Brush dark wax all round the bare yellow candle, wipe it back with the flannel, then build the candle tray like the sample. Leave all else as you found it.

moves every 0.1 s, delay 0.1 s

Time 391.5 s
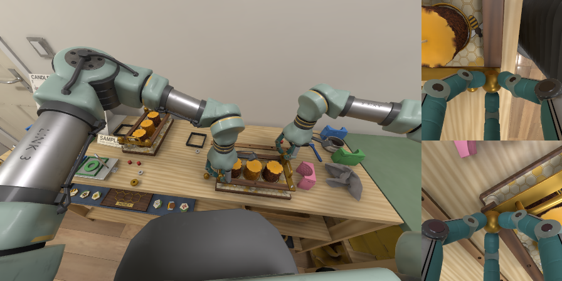C545 R579614341500600500403500475016t500485646i514509646m486508646e627547290 L511614317500600500528500404017t500516647i514492646m486492646e445530318 E496545

R498497498500572500500 L499498499500572500500
R498497498500566500500 L499498499500567500500
R498497499500559500500 L499498499500559499500
R498497499500545500500 L499498499500545499500
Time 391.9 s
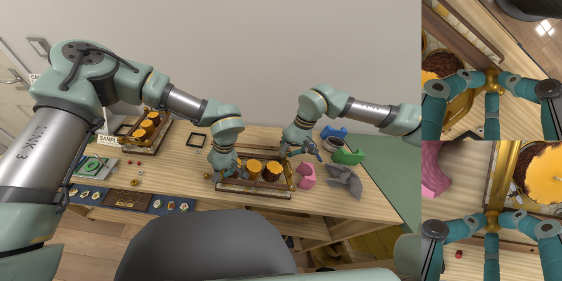C545 R579614341500600500415500552016t500485646i514509646m486508646e627550290 L511614317499600500451500413017t500516647i515492646m486492646e446527317 E496545

R499497499500533500500e499502502 L499498499500532499500
R499497499500519500500 L499498499500519500500e501501501
hold
hold
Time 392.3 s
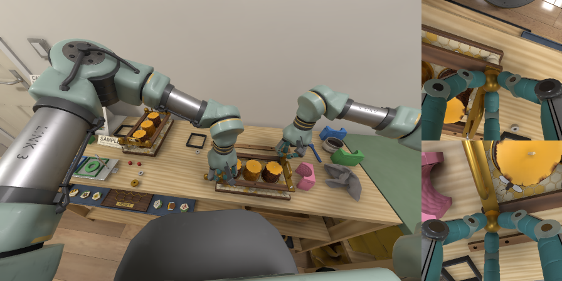C545 R579615341500600500439500580016t500485646i514508645m486508646e628553290 L511615317500600500423500437017t500516647i515492646m486492646e446527317 E496545

hold
hold
Rt500508497i490495495m510494495
R499500499t500503499i496498498m504498498 Lt500493497i492506496m507504497
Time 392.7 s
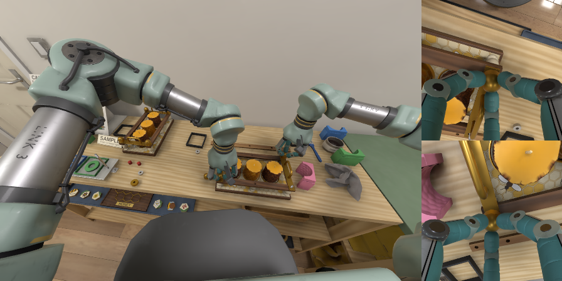C545 R579614341500600500440500580011t500488644i512507645m488507645e628553290 L511614317500600500422500437017t500516647i515492646m486492646e446527317 E496545

Rt500497501i502501501m498501501 Lt500501500i499500500m500501500
Rt500496501i503502501m497502501 Lt500502500i501499500m499499500
Rt500496501i503502501m497502501 Lt500502500i502499500m498499500
hold
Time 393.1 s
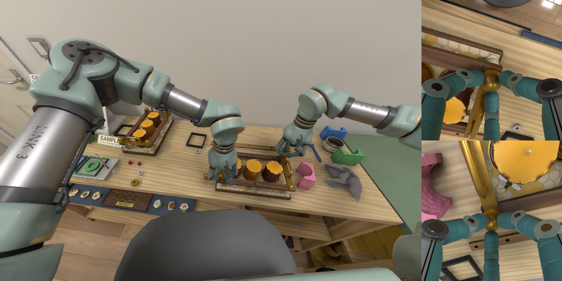C545 R579614341500600500440500580017t500485645i515508645m485508646e628553290 L511614317500600500422500437021t500519647i517491647m484491647e446527317 E496545

Lt500501500
Ri501501500m499501500
hold
R499499499500496500500 L499498499500496500500
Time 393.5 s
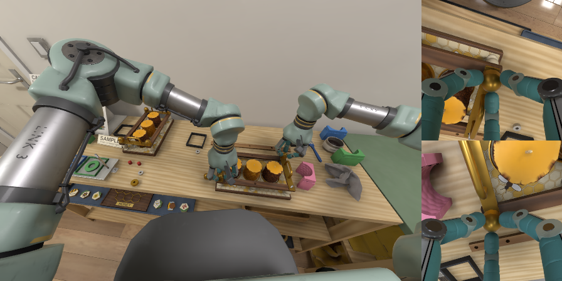C545 R579614341500600500440500580020t500483646i516509646m484509646e628553290 L511614317500600500422500437023t500520647i517490647m484491647e446527317 E496545

R499498499500489500500e499495501 L499497499500488500500m499499500
R499497499500478500500 L500497499500475500500
R499496499501465500500 L499497499501461500500
R499496499501451500500i499499500 L499498499501447500500
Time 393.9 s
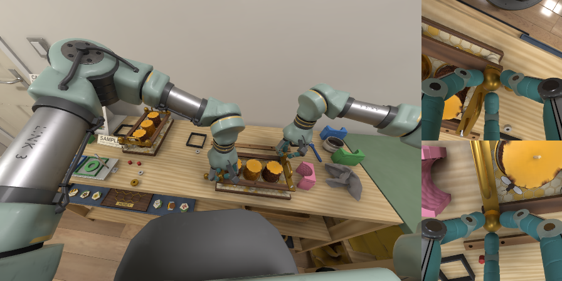C545 R579614341500600500424500566020t500483646i516510646m484509646e628551290 L511614317500600500439500421024t500520647i517490647m483490647e446527317 E496545

R499497499500440500500 L499498498500436500500
R499498499500433500500t500499500 L499499498500429499500t500501500
R499498499500430500500t500498500i501500500m499500500 L499499499500426500500
R499498499501429500500i502501501 L499499499500425500500
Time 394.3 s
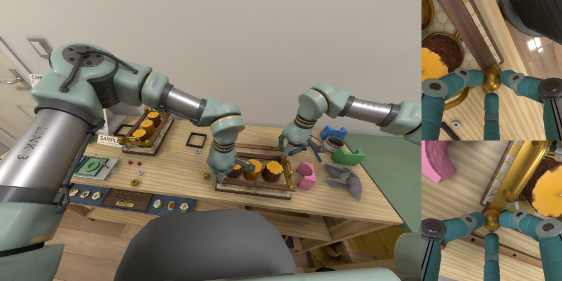C545 R579613341500600500400500499020t500482646i515509646m484509646e627549290 L511613317500600500511500401024t500520647i517490647m483490647e445529318 E496545

R499499498500428500500t500498501m499501501e497488502 L500499499500424500500
R499498498500428500500 L499499499501424500500
R499498499500428499500 L499499499501424500500
R499498499501428500500 L499499498500424500500
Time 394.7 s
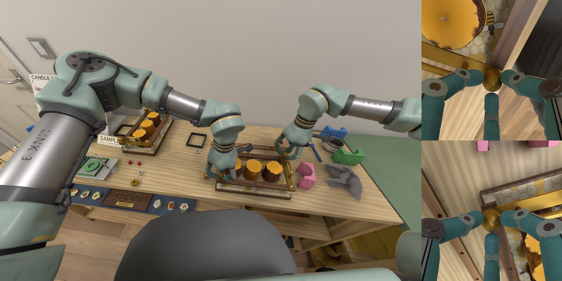C545 R579613341500600500432500426024t500480647i517510646m483510647e627545290 L511613317500600500583500444024t500521647i517491647m483490647e444532319 E496545

R499498499501427500500 L499499499500423500500i500499500
R499499499500427500500 L499499499500423500500
R500499499500428500500 L499499499501424500500
R499499499500428500500 L499499498500424500500e496519504
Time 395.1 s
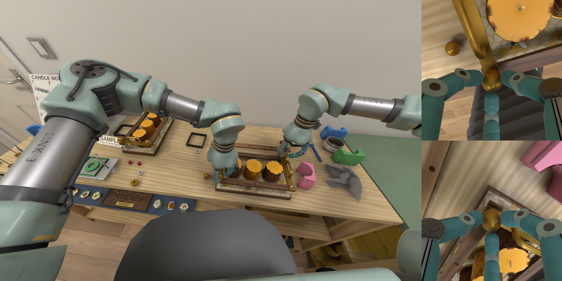C545 R579613341500600500509500400024t500480647i517510646m483510647e626543290 L511614317500600500596500528024t500521647i517490647m483490647e443536320 E496545

R499498499501428500500 L499498498500424500500
R499498499501427500500 L499499498500424500500
R499498498500428500500 L499499499500424500500
R499498499500428500500e496492503 L499499499500424500500
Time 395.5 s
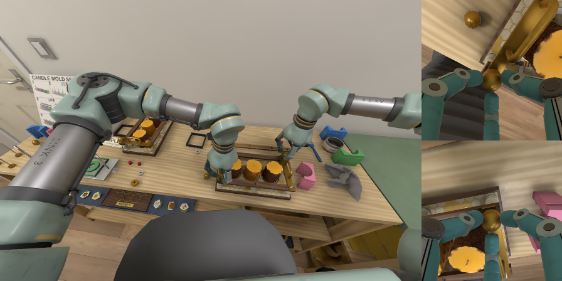C545 R579614341500600500579500439024t500480647i517510646m483510647e626541290 L511614317500600500541500591024t500521647i517490647m483490647e442542321 E496545

R499498499500428500500 L499499499500424500500
R499498499501427500500 L499499499500424500500
R499498499501427500500 L499499499500424500500
R499499498500428500500 L499499499500423500500
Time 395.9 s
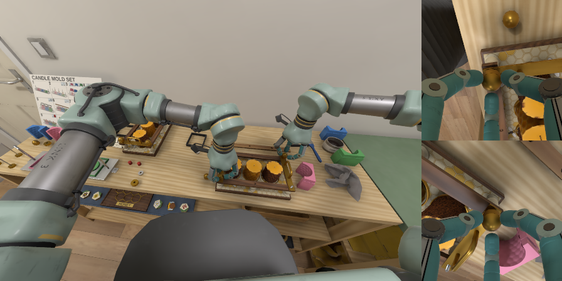C545 R579614341500600500600500507024t500480647i517510646m483510647e626539290 L511614317500600500467500594024t500521647i517490647m483490647e441547321 E496545

R499499499500428500500e495491503 L500499499500424501500
R500499499500428500500 L500499499500427501500
R499498499500428500500 L500500499500433500500
R499498499501432500500 L499500498501444500500
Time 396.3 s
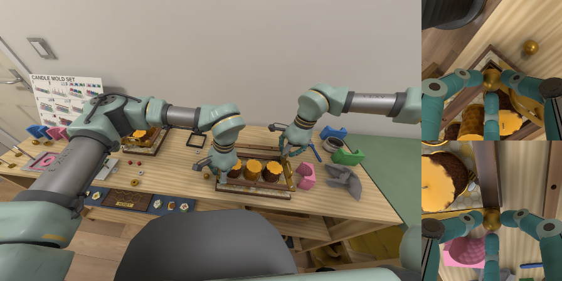C545 R579614341500600500563501578024t500480647i517510646m483510647e625536290 L511614317500600500407500537024t500521647i517490647m483490647e441553322 E496545

R499500499501438500500 L498501498501458500500
R499500499501449500500 L499500499500473500500
R499500498500462499500 L499500499500486500500
R499500498500475499500
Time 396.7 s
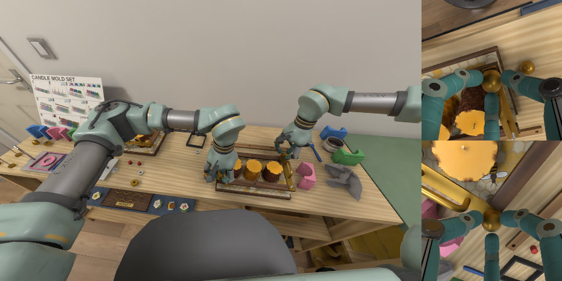C545 R579614341499600500500500600024t500480647i517510646m483510647e624535290 L511614317500600500400500491024t500521647i517490647m483490647e441558322 E496545

R499499499
hold
hold
hold
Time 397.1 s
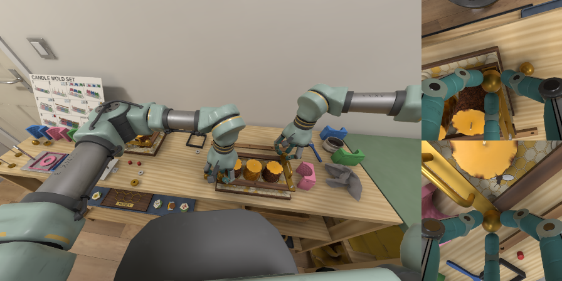C545 R579614341500600500483500599024t500480647i517510646m483510647e624534291 L511614317500600500401500488024t500521647i517490647m483490647e441558322 E496545

R499499499500500500500
Rt500505500i497498500m504497500 Lt500495500i496503500m504502500
Ri496498500m505497500 Lt500494500m504503500
Rt500505500i496498500m505497500 Lt500494500i495503500m504503500
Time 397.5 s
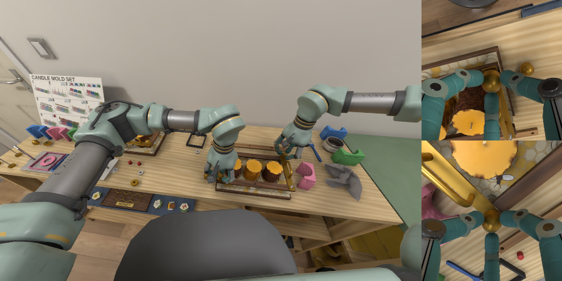C545 R579614341500600500483500599021t500482647i516509647m484509647e624534291 L511614317500600500401500488021t500518647i516491647m484491647e441558322 E496545

Rt500503499i498499499m504498498 Lt500497498i496503498m503502498
Rt500508496i492495495m510494494 Lt500492496i490506494m510505495
Rt500512493i486491491m516491490 Lt500488493i484509490m515509491
R499498499500501500500t500514493i484490491m517490490 L499499499500501500500t500486493i483510489m516509490
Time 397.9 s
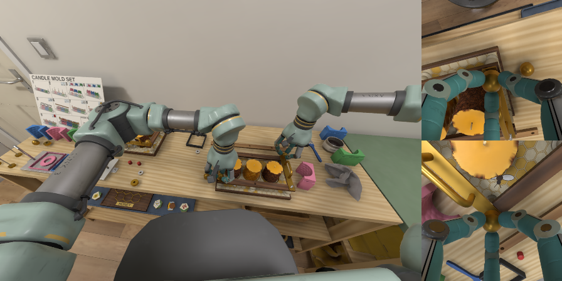C545 R579614341500600500483500599017t500484647i515509646m486508647e624534291 L511614317500600500401500488018t500517647i515491647m485492647e441558322 E496545

R499498499500507500500i485491491 L499499499500507500500i483510490
R499498499500516500500t500513494 L499498499500516500500t500489495i486508492m513507493
R499498499500529500500 L499498499500529500500t500491496i489507494m511506495
R499498499500542500500 L499498499500542500500
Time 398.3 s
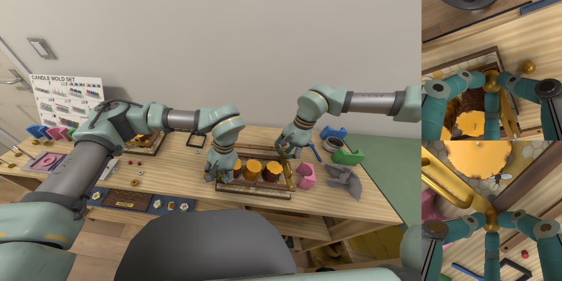C545 R579614341500600500494500600016t500484646i514508646m487508646e624535291 L511614317500600500400500499017t500516646i514491646m486492646e441558322 E496545

R499498499500555500500e500503501 L499499499500555500500
R499498499500564500500 L499499499500564499500i489508494
R499498499500569500500 L499499499500569499500
R499498499500571500500 L499498499500571500500
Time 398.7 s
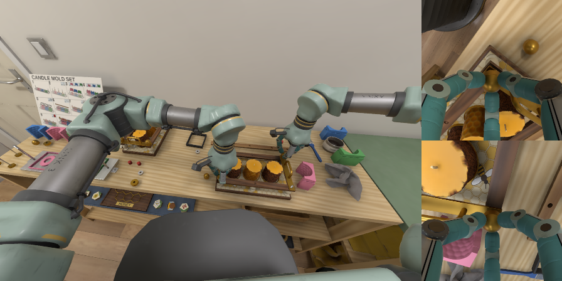C545 R579614341500600500553501585016t500484646i515508646m487508646e624536291 L511614317500600500418500557017t500516646i514491647m486492646e441553322 E496545

R499498499500572500500 L499498499500572500500
R499498499500572500500m515489491 L499499499500572500500
R499498499500573500500 L499499499500572500500
R499498499500573499500 L499498499500572500500t500490495i488509493m514506493
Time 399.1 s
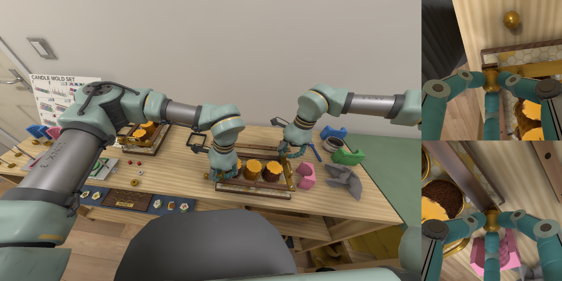C545 R579614341499600500598501519016t500484646i514508646m486508646e625538291 L511614317500600500486500599017t500516646i514491647m485492647e441546321 E496545

R499498499500573499500e500505502 L499498499500573500500t500489495i486510492m515507492
R499498499500572500500 L499498499500573500500t500487494i484511491m517508491
R500498499500572500500 L499499499500573500500t500489495i487510492m514507492
R500498499500572500500 L499499499500572500500t500488494i486511491m516508491
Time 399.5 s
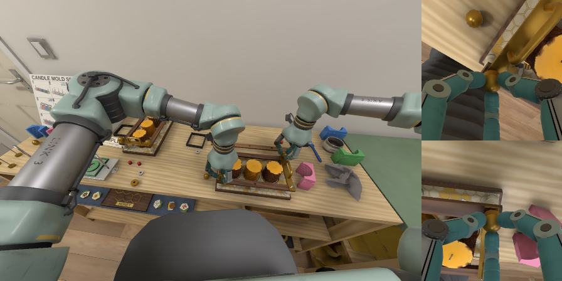C545 R579615341500600500580500440016t500484646i514508646m486508647e626541291 L511615317500600500564500577017t500516646i514491647m486492646e442540321 E496545

R500498499500573500500 L499498499500572500500i485511491
R500498499500573499500 L499498499500572500500
R500498499500573499500e499505502 L499498499500573499500m517508491
R499498499500572500500 L499498499500573499500
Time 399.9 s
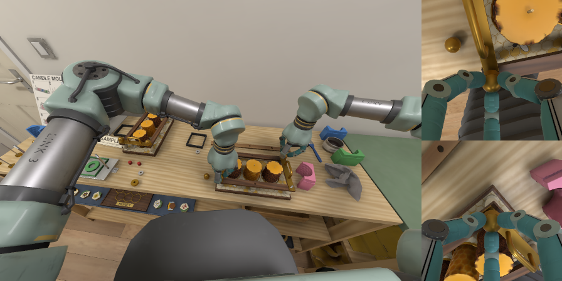C545 R579615341500600500500500400016t500484646i514508646m486508647e627544290 L511615317500600500600500495017t500516646i514491647m486492646e444535319 E496545

R500498499500572500500i486493492 L499498499500573500500t500489495i487510492m515507492
R500498499500572500500 L499498499500572500500t500487494i485511491m516508491
R500498498500573500500 L499498499500572500500
R499498498500573500500 L499498499500572500500
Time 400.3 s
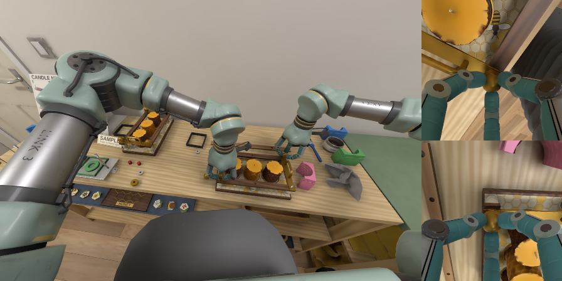C545 R579614341500600500434500425016t500484646i514508646m486508647e627545290 L511614317500600500571500430017t500516647i514492647m486492646e445532319 E496545

R499498498500573500500 L499498499500573500500t500489495i487509492m514506492
R499498498500572500500e499506502 L499498499500573500500t500488494i486510491m516507491
R499498498500572500500 L499498499500572500500t500487494i485511491
R499498498500571500500 L499498499500571500500
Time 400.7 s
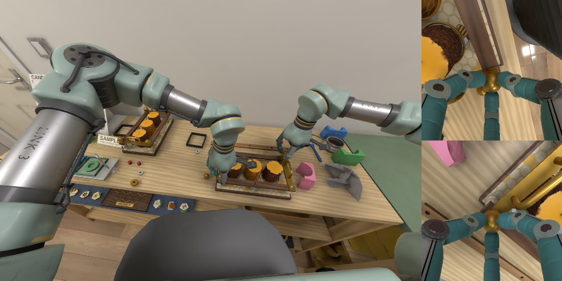C545 R579614341500600500400500498016t500484646i514508646m486508647e627549290 L511614317500600500497500400017t500516647i514492647m486492646e446529318 E496545

R499498498500566500500 L499498499500565500500t500489495i487509493m514506493
R499498499500558500500 L499498499500557500500i486510491m514507492
R499498499500544500500 L499498499500544499500
R499498499500532500500 L499498499500532499500t500488494
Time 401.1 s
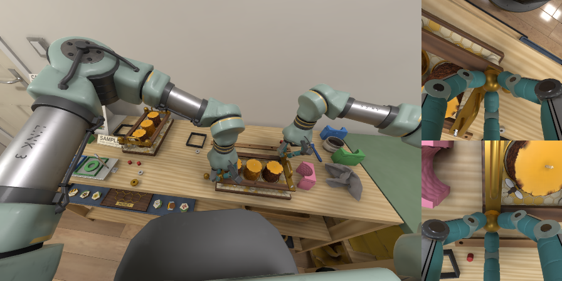C545 R579614341500600500424500565016t500484646i514508646m486508647e628551290 L511614317500600500431500427017t500516647i514492647m486492646e446526317 E496545

R499498499500518500500 L499498499500519500500
R499498499500509500500
hold
hold
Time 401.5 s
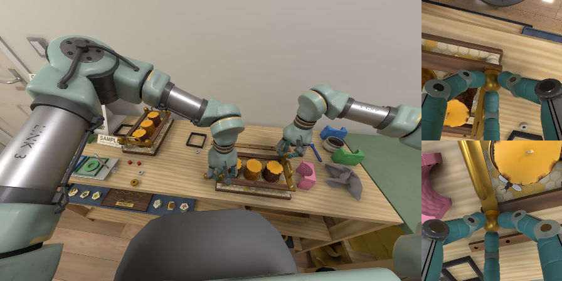C545 R579614341500600500440500580016t500484646i514508646m486508647e628552290 L511614317500600500417500444017t500516647i514492647m486492646e447526317 E496545

hold
hold
hold
hold
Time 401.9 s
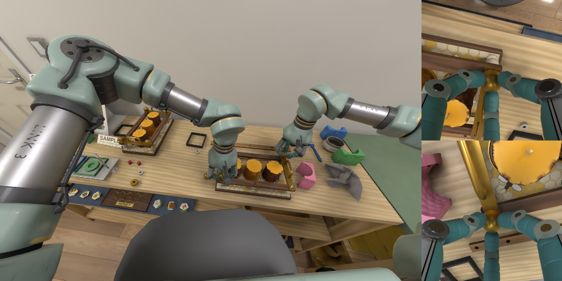C545 R579614341500600500440500580016t500484646i514508646m486508647e628552290 L511614317500600500417500444017t500516647i514492647m486492646e447526317 E496545

Ri486491493m516489490 L499497499
hold
hold
Rt500507497i493496497m508494496 Lt500494497i493505496m507503496
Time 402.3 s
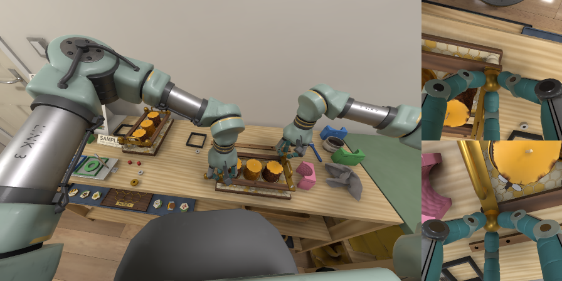C545 R579614341500600500440500580016t500484646i514508646m486508647e628552290 L511614317500600500417500444017t500516647i514492647m486492646e447526317 E496545

Rt500501500i500500499m500500501 Lt500499500i499500500m500500501
Rt500499500i501501500m499501500 Lt500501500i501499500m499499500
Rt500498499i502501499m498501499 Lt500503500i502499500m498499500
Rt500498499i502501500m498501499 Lm498499499
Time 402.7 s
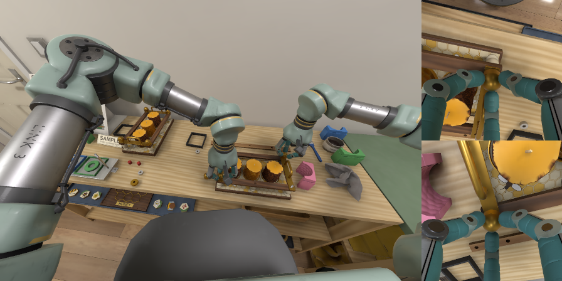C545 R579614341500600500440500580020t500482647i516509646m484509647e628552290 L511614317500600500417500444021t500519647i516491647m485491647e447526317 E496545

hold
Rt500499500i500501500m498501500 L499499498i501499500
Rt500499500
R499498498500496500500 L499499498500496500500
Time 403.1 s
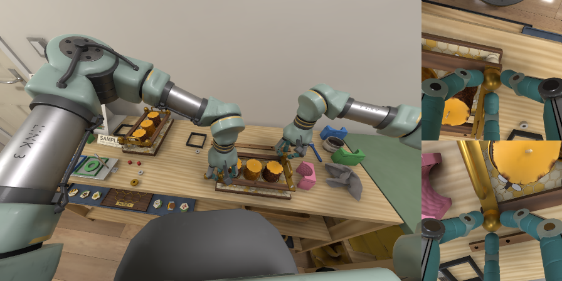C545 R579614341500600500440500580023t500481646i517510646m483510647e628552290 L511614317500600500417500444024t500520647i517490647m483490646e447526317 E496545

R499497498500489500500i501500501 L499498499500489500500m499500501
R500496499500478500500 L499497499500478500500
R500496499500465500500 L499497499500465500500
R499497499500451500500 L499497499500452500500
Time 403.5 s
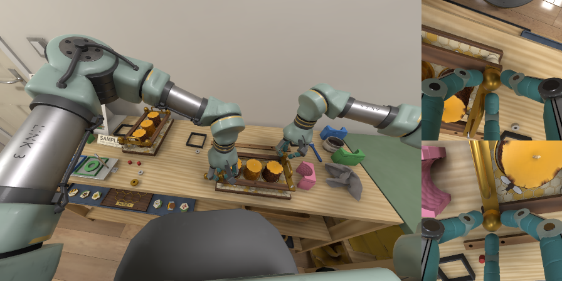C545 R579614341500600500429500570025t500480646i518510647m482511647e628552290 L511613317500600500427500432025t500520647i517490647m482490647e447526317 E496545

R499498499500440500500e498491502 L499498499500440500500
R499498499500433500500 L499498498500433500500
R499498499500430500500 L499499498501429500500
R499498499500428500500 L499499498501428500500
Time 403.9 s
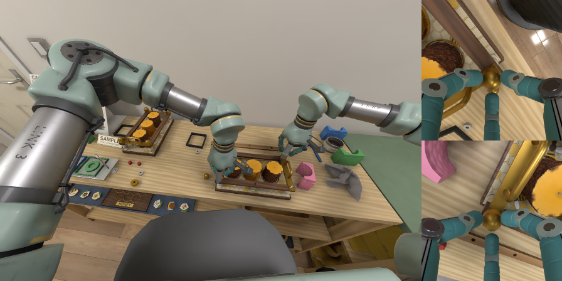C545 R579614341500600500400500500025t500480646i518510647m482511647e627549290 L511614317500600500495500400025t500520647i517490647m482490647e446528318 E496545

R499498498501428500500 L500499499501428500500e497511503
R499498499501428500500e497490502 L500499499500428500500
R499499499501428500500 L500499499500428500500
R499498499500428499500 L499499499500428500500
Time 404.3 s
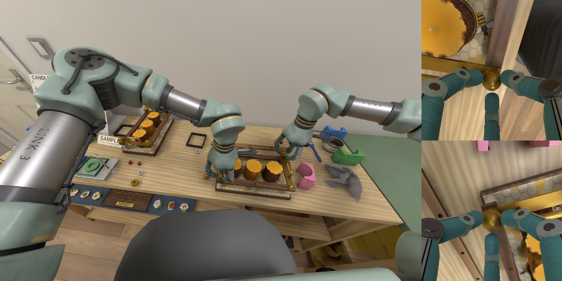C545 R579614341499600500425500434025t500480646i518510647m482511647e627547290 L511613317500600500562500422025t500520647i517490647m482490647e445530318 E496545

R499498499500427499500 L499498499501428500500
R499498498500427500500 L499499499501427500500
R499498499500427500500 L499499499501427500500
R500499499500428500500 L499499498500427500500
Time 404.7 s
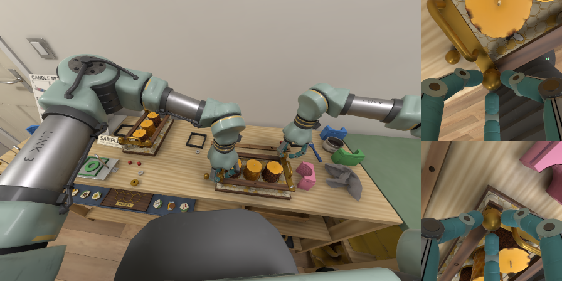C545 R579614341500600500498500400025t500480646i518510647m482511647e627544290 L511613317500600500600500493025t500520647i517490647m482490647e444533319 E496545

R499499499501428500500e497492502 L499499498500428500500
R499498499501428500500 L499499499500428500500
R499498498500428500500 L499498499500428500500
R499498498500428500500 L499499499500428500500
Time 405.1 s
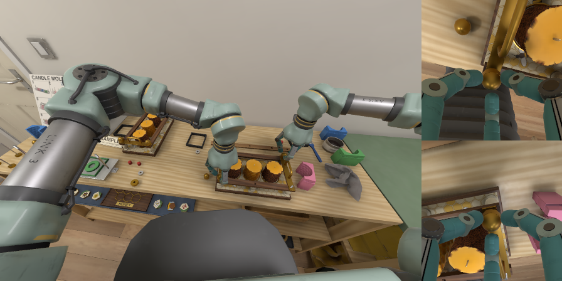C545 R579614341500600500572500431025t500480646i518510647m482511647e626541290 L511613317500600500573500569025t500520647i517490647m482490647e443537320 E496545

R499499498500428500500 L499499499501428500500e497519503
R499498499500427500500 L499499498500427500500
R499498499501427500500 L499499499500427500500
R499498499500428500500e496491502 L499499499500427500500
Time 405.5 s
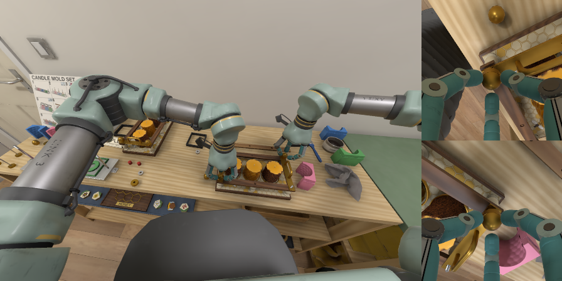C545 R579614341500600500599500517025t500480646i518510647m482511647e626539290 L511613317500600500488500599025t500520647i517490647m482490647e441544321 E496545

R499498499500428500500 L499499499500428500500
R500498499500428500500 L499499499500428500500
R500499499500428500500 L499499498500428500500
R499499499501431500500 L499499499500432500500
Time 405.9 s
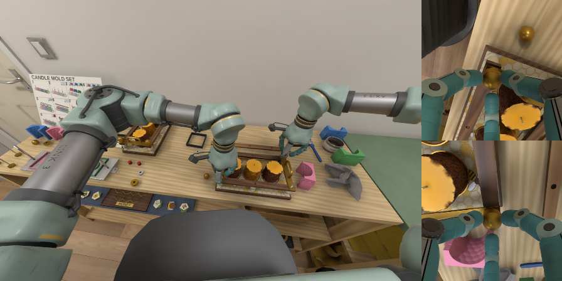C545 R579613341500600500563500578025t500480646i518510647m482511647e625536290 L511613317500600500425500566025t500520647i517490647m482490647e441548321 E496545

R499500499501438500500 L499500499500438500500
R499500499500449500500 L499501499500449500500
R499500499500462499500 L499501499500462500500
R499500499500475499500 L499500499500475500500
